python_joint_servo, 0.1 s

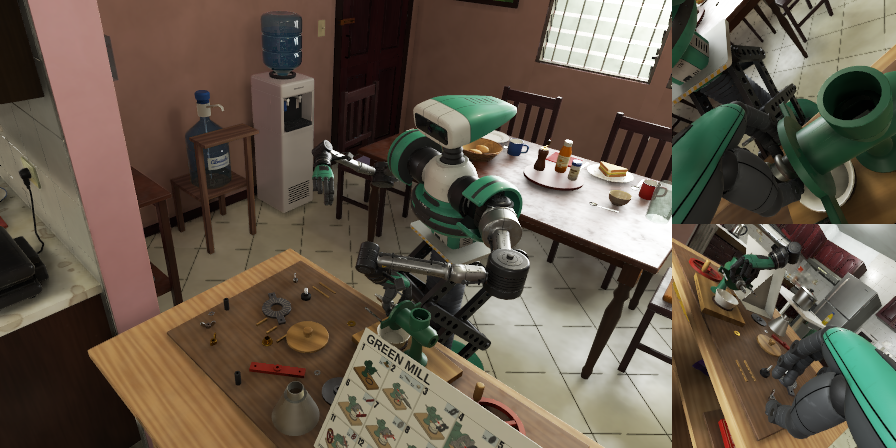R joints -9 47 35 126 115 -81 -50, 355 -254 200, 17 46 -87, 29 82 49, 23, tips 15 28 124, 23 65 126, 6 66 125, -10 40 66, -22 39 59. L joints 96 61 -90 100 117 -112 -124, 385 282 145, 3 4 -100, 98 20 3, 29, tips 16 -25 124, 24 -69 125, 5 -69 125, -10 -43 56, -22 -42 51. Torso joints 249. Base. Camera 976 1117 1026, -37 -77 -52, -91 41 4
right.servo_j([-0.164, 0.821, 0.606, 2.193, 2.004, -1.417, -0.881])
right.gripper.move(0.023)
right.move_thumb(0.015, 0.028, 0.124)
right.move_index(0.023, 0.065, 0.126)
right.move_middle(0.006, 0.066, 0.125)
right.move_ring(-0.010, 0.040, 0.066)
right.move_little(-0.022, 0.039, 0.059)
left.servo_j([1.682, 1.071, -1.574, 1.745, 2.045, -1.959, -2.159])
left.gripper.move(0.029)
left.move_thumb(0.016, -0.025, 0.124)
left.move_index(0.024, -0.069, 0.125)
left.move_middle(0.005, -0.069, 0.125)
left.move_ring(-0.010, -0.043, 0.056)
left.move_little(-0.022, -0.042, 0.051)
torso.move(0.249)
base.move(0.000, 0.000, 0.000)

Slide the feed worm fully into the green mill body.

right.servo_j([-0.165, 0.820, 0.607, 2.193, 2.004, -1.417, -0.882])
right.move_thumb(0.015, 0.027, 0.124)
right.move_middle(0.006, 0.065, 0.125)
right.move_ring(-0.010, 0.041, 0.066)
right.move_little(-0.021, 0.039, 0.060)
left.servo_j([1.684, 1.071, -1.573, 1.746, 2.046, -1.961, -2.156])
left.gripper.move(0.015)
left.move_thumb(0.016, -0.026, 0.124)
left.move_index(0.024, -0.068, 0.125)
left.move_middle(0.005, -0.068, 0.125)
left.move_ring(-0.011, -0.043, 0.055)
left.move_little(-0.021, -0.041, 0.052)
